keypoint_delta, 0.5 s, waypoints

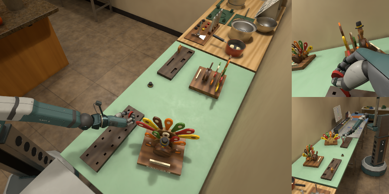R -75 799 487, 51 46 72, 82 0 -58, 11, tips 16 33 124, 21 59 125, 4 58 125. Base. Camera 920, 1 80 60, 100 -1 0

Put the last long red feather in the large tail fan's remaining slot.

R500500500509500494491500506t500504499i500492500m500495500 B500500500
